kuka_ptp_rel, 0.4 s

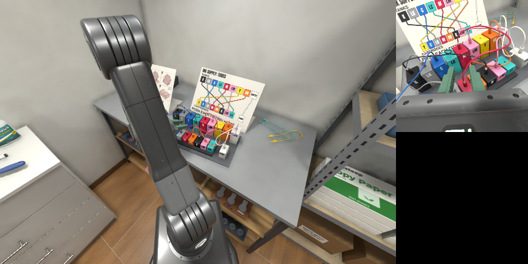R joints -28 38 122 -87 66 166, 500 -2 158, 51 -76 -40, -85 -51 -13, 28. Torso joints 427. Base. Head -7 44. Camera -87 -8 672, 71 -9 -70, -12 -99 0

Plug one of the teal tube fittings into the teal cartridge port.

PTP_REL {A1 4.91, A2 -14.73, A3 -1.56, A4 0.30, A5 0.06, A6 -0.22}
